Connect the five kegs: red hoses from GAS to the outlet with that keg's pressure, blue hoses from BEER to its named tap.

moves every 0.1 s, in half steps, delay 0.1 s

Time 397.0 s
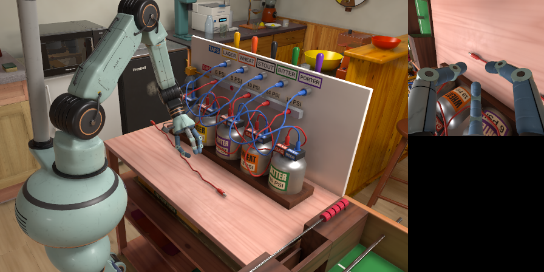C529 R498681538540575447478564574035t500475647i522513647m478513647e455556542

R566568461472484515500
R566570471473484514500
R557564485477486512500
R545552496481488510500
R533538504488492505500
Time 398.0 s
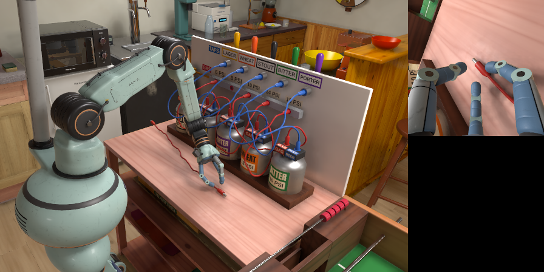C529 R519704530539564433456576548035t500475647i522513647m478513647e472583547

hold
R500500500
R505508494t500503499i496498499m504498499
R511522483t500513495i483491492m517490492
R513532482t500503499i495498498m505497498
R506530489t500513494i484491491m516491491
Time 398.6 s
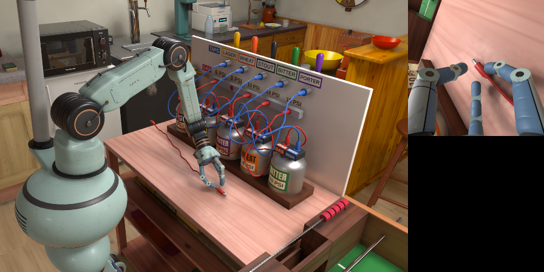C529 R520707527539564434456576548017t500482644i514508643m487508643e474586546

R503524497t500497503i506503504m494503504
R500522500t500504499i494497498m506497498
R500520500t500510496i483494492m515495493
Rt500496502i505507504m494507504
Ri507509506m491510506
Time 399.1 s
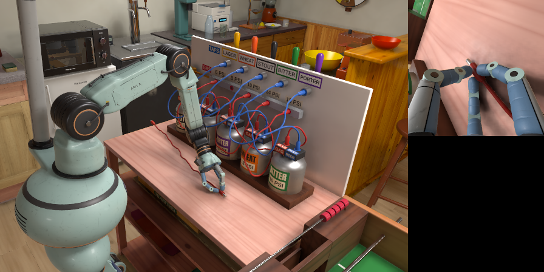C529 R521712527539564434456576547009t500487643i514501642m488501642e475590547

Rt500489505i508511506m489512506
Rt500495502i506511505m491512505
Rt500499500i502508502m490513505
Rt500506500i495502501m499506504
R501508498i495501501m501504503
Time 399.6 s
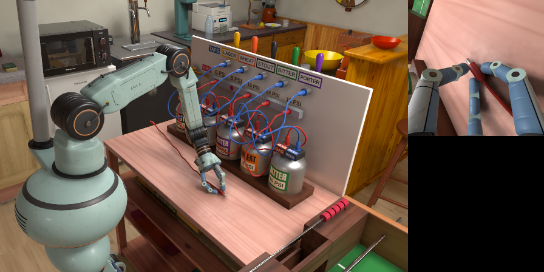C529 R521712527539564434456576548021t500479647i518507646m486504644e475590547

Rt500505500i494500500m502503502
R501508496t500502499i496501499m501504501
Rt500506496i489498495m507501497
Rt500511494i483495491m513498493
Rt500513493i481493489m516496491
R501506498
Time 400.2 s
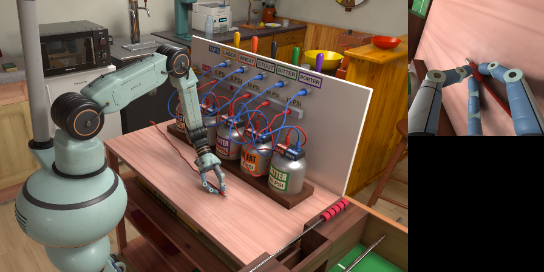C529 R521712527539564434456576548012t500485645i515504646m488501644e475590547

Rm516497492
Ri481494490
R501504498
R500498497
R500492497
R500484500t500509495i481493489m516497491
R500478500t500508496i481492489m517496491
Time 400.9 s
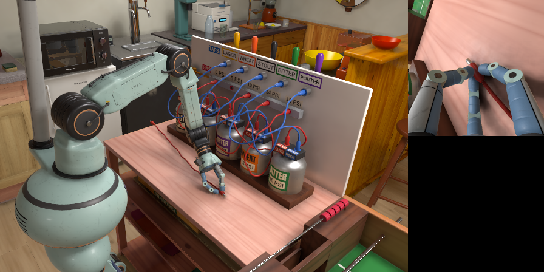C529 R521711527539564434456576548010t500488644i514505646m488502644e475588546

R500478500m517496490
R500484500
hold
hold
R493496489499500502500
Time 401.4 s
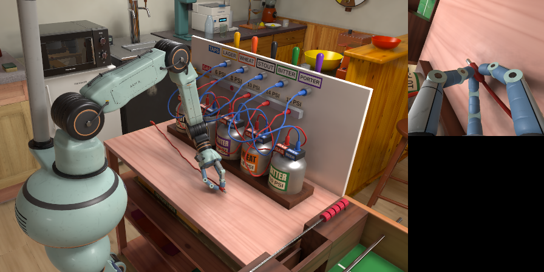C529 R521707527539564434456576548010t500488644i514505646m488502644e475585546

R485488477496498505500
R475480464494498508500t500507497
R469470453494496511500m518496490
R465454439494494513500
R463438432494492516500
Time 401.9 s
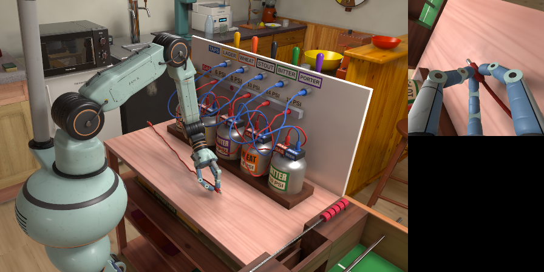C529 R514700516537564432448574542010t500488645i514505646m488502644e473576541

R464426437496492515500
R471418442499492510500
R480412449503494505500
R485404456506494502500i480493489m519497490
R491402464508492496500
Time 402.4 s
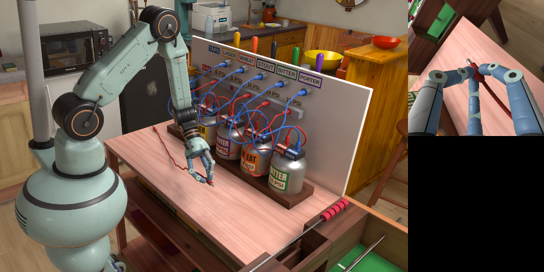C529 R507680502536567436440570539010t500488645i514505646m488502644e467556530

R497400469511492493500
R501396477512492489500i480492488
R503398487512490486500t500506497
R505398504513484485500m519496489
R502400520514480483500
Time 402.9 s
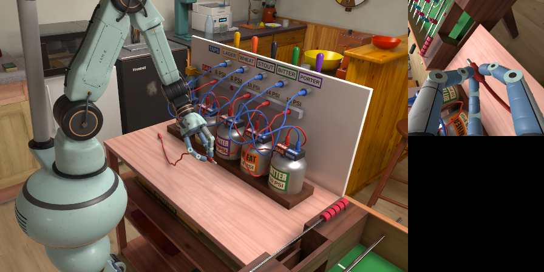C529 R508649497550570450442571541010t500488644i514506646m488503644e440528505

R499410538513476482500
R499420554511470483500
R501434568509466486500
R499446577508466491500
R496456586505466494500i480493488m520497489
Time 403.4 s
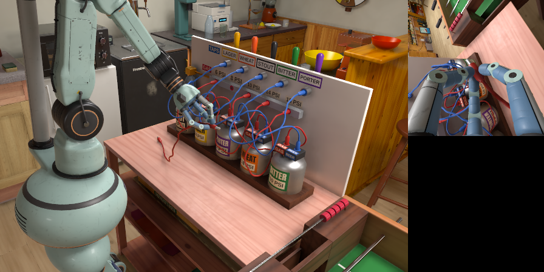C529 R508629511569566472442574534010t500488644i514506646m488503644e421522493

R495464590502464494500
R497472594502464494500t500505497
R496476598501464496500
R496480601498464496500i479493488
R496486601497464497500
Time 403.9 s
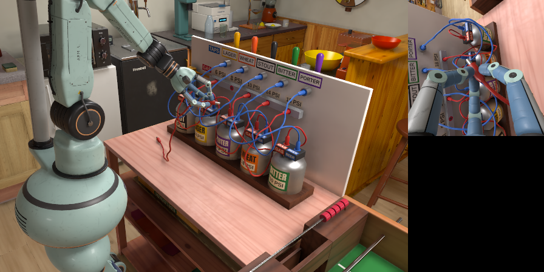C529 R507621537578563497438577515010t500488644i514506646m489503644e417521490

R496488601497466497500
R498488602497466497500t500505498
R500488604498468496500
R500490604498470496500
R502492603498470496500
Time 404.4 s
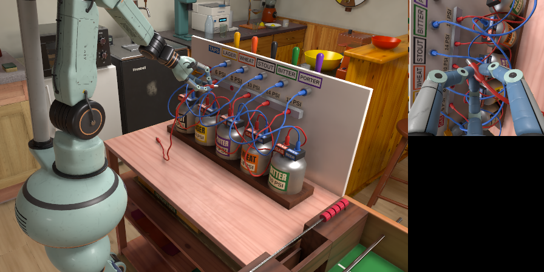C529 R506617566577561519439579493010t500488644i514506646m488503644e421522496

R504490602497472495500
R506490602498474493500
R510492604498474493500
R515494604499476492500
R522496602499478492500m520497488
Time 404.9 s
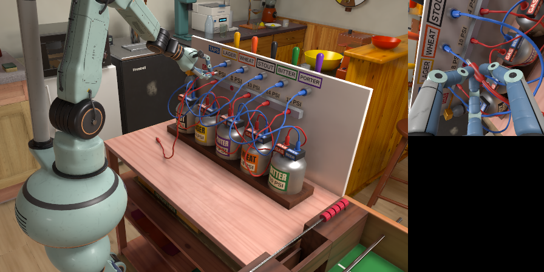C529 R507614598573557538449582475010t500488644i514506646m488503644e429527512

R534504596498480490500t500504498
R545514590496484492500
R548538577492486494500i479494488m519497489
R546562564488486495500
R538582548487486497500m520497489
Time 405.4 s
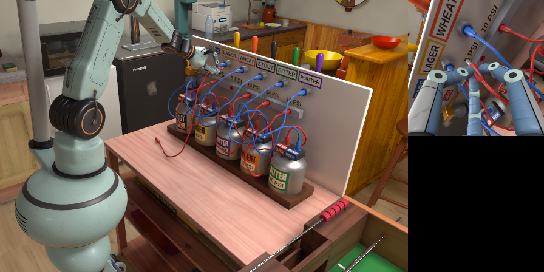C529 R517620620570555545458583464010t500488644i514506646m489503644e437535526

R532592534486486498500
R525586520484490500500
R518570513489492501500t500510495i480491489m516494492
R509552508493496502500
R506536502494498501500
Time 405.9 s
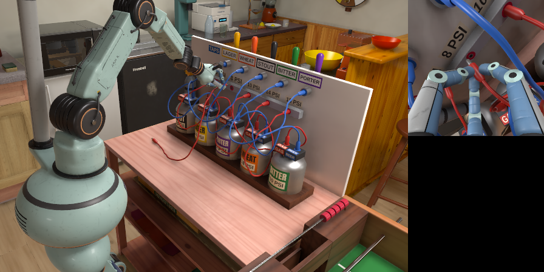C529 R523641627566560545463578450010t500489644i514506646m488503644e447548539

R503518503t500510495m517494491
R502506501
hold
hold
hold
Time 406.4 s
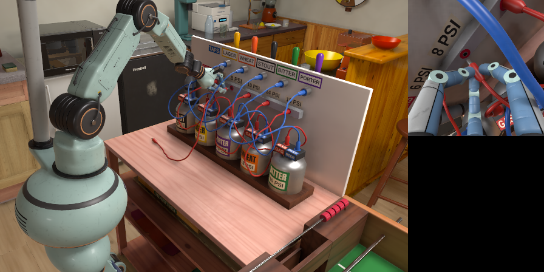C529 R524645627566561544463577448009t500490644i514506646m488503645e448551541

hold
hold
hold
R504500501
R509500505501502498500
R511502506503502497500
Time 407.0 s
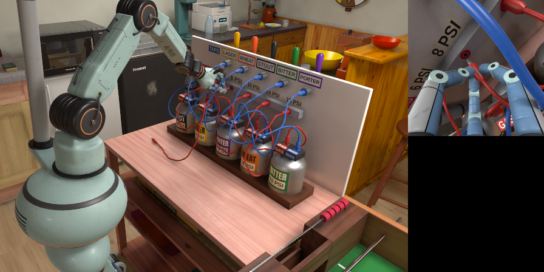C529 R524645627566561544463577448009t500490644i514506646m488503645e448551541

R509502505503502497500
R506502502
R503500503
R506500505
R509500508
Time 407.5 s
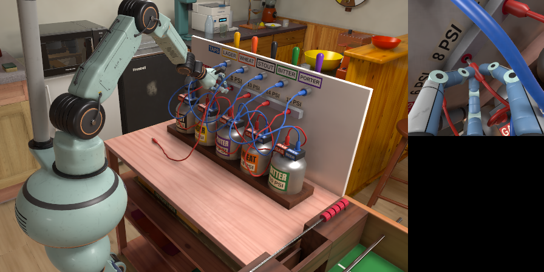C529 R526645629568559544464579450009t500490644i514506646m488503645e449553543

R511500509
R512498510
R514498512
R514498512
R514500509m518493490
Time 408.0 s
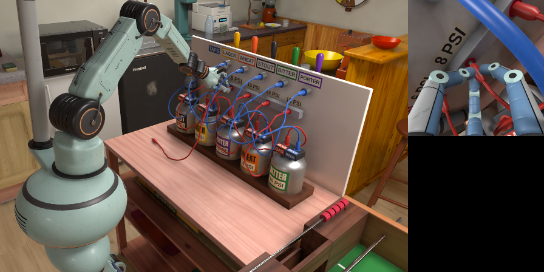C529 R529645631567559544464579450009t500491644i514506646m488503645e450554544

Rt500508496
Rt500507496i481490489m517494491
hold
Rt500510494i478488486m520492488
Rt500516490i470484478m528488480
R507502504t500517489i469483477m529487479
R512502507i469483476
R517502511t500515490m529487479
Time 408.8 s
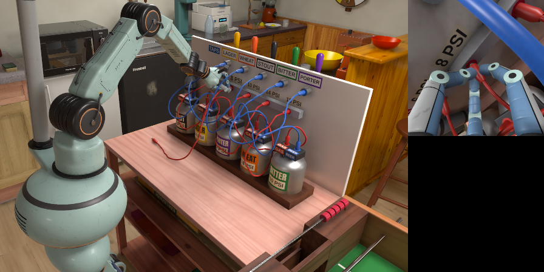C529 R529645632567559544464579450007t500492643i514506646m488503644e451555544

R520502514
R521502515t500515490i470483477m528487479
Ri470483477
R515502510
hold
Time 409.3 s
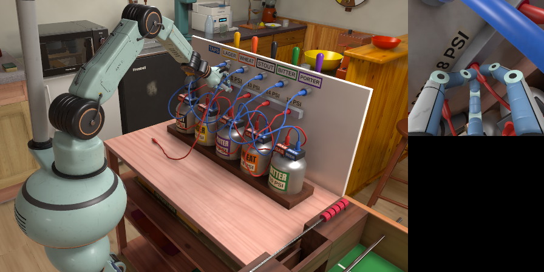C529 R531645633567559544464578450007t500494642i513508646m488504644e452557545

hold
R506498502t500507496i483490491m515492492
R498496499t500499500i499500500m501500500
R498496499t500498500i502501500m499501500
R497496497t500495500i503502499m497502499
R489490494502500501500t500488502i507504499m493505500
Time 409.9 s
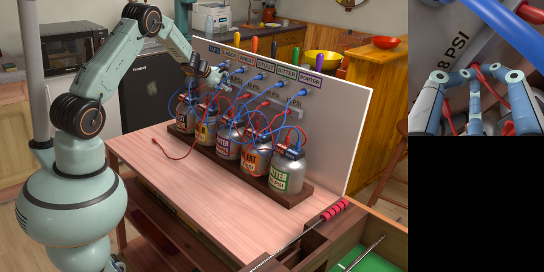C529 R530644632568559544464579450012t500492642i516509647m486506645e451555544

R481480489t500487503i508505499m491507500
R464470483505504507500t500488503i505503500m493506501
R453468479508508512500t500492502m497503501
R444466477514514517500t500495502i500500501
R443470478517520520500m500501501
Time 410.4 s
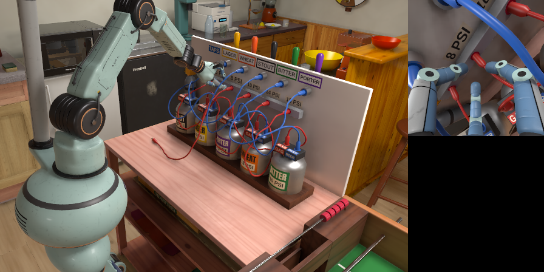C529 R522638628566561545457579456034t500476645i522513646m478512646e447549540

R447474482518524523500
R453480484519524524500
R455484486519524524500
R455482486519524524500
R455482486519524524500
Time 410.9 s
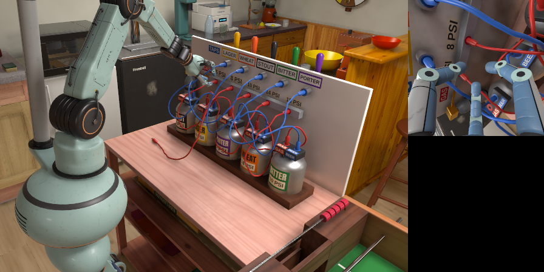C529 R508631624562567542434573482035t500474647i522513647m478513647e439540533

R455484486519524524500
R453486487516524524500
R453486487516524524500
R453486487516524524500
R455486486516524524500
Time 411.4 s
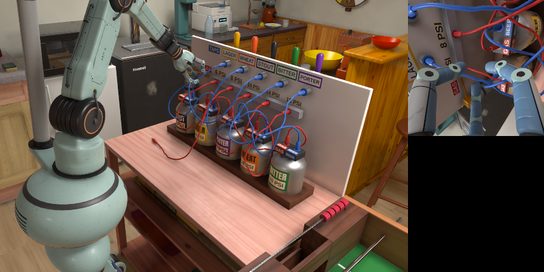C529 R493627620555573540417554514035t500474647i522513647m478513647e432533526

R455486486516524524500
R453486487515524526500
R455488489515524526500
R455490489515524526500
R453488487515524526500
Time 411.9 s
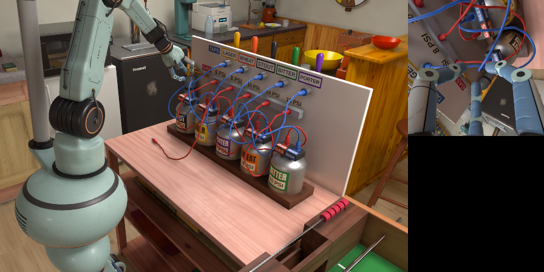C529 R482623616547578540414533538035t500474647i522513647m478513647e428530520

R453488487514524527500
R455490489514524527500
R454490490512524526500
R452492489511522527500
R453492487510522529500
